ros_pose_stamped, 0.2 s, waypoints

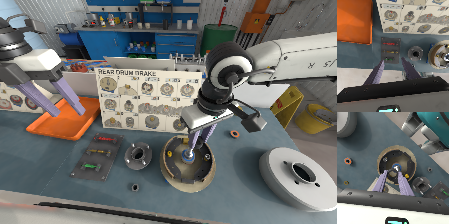R 344 -70 193, 0 -1 -100, -50 86 -1, 38. L 350 340 288, 0 0 -100, 20 -98 0, 64. Base. Head 6 47. Camera 149 9 537, 68 7 -73, 11 -99 0
right_pose: {position: {x: 0.3443, y: -0.0696, z: 0.1926}, orientation: {x: -0.261, y: 0.965, z: -0.004, w: 0.001}}
right_gripper: {position: 0.0381}
left_pose: {position: {x: 0.3496, y: 0.3403, z: 0.2878}, orientation: {x: 0.995, y: 0.103, z: 0.000, w: 0.000}}
left_gripper: {position: 0.0643}
base: {forward: 0.0000, left: 0.0000, turn_left: 0.000}
head: {pan: 0.109, tilt: 0.820}

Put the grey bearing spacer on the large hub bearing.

right_pose: {position: {x: 0.3343, y: -0.0517, z: 0.1716}, orientation: {x: -0.266, y: 0.964, z: -0.002, w: 0.002}}
right_gripper: {position: 0.0281}
left_pose: {position: {x: 0.3495, y: 0.3399, z: 0.2886}, orientation: {x: 0.995, y: 0.098, z: 0.000, w: 0.000}}
base: {forward: -0.0005, left: 0.0000, turn_left: 0.000}
head: {pan: 0.119, tilt: 0.811}
